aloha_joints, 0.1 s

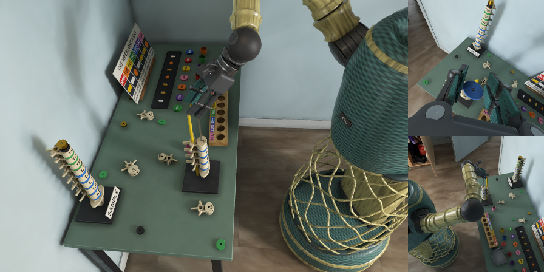R joints 147 36 52 126 -96 -61 88, 683 -102 411, 65 -4 -76, -4 -100 2, 43. Torso joints 567. Base. Camera 800 554 1063, -13 -63 -77, -96 28 -7
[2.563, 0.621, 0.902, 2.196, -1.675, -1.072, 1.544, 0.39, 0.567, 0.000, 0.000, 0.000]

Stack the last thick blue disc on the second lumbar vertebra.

[2.541, 0.623, 0.900, 2.209, -1.707, -1.073, 1.568, 0.31, 0.567, 0.000, 0.000, 0.000]
